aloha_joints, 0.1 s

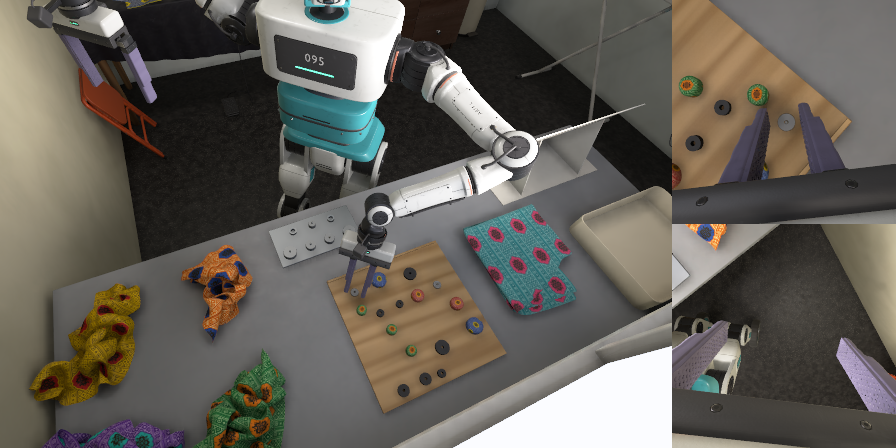R joints -12 131 32 96 -48 98 -155, 385 -356 424, 0 0 -100, 0 -100 0, 128. L joints 87 55 -113 113 -127 58 74, 498 254 51, 41 1 -91, 3 -100 0, 35. Torso joints 380. Base. Camera 858 283 954, -50 -14 -85, -34 94 5
[1.524, 0.953, -1.979, 1.972, -2.218, 1.016, 1.299, 0.27, -0.216, 2.284, 0.559, 1.675, -0.845, 1.713, -2.699, 1.00, 0.380, 0.000, 0.000, 0.000]

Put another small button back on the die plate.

[1.500, 0.942, -1.981, 1.960, -2.243, 1.004, 1.314, 0.27, -0.217, 2.284, 0.559, 1.674, -0.845, 1.713, -2.699, 1.00, 0.380, 0.000, 0.000, 0.000]
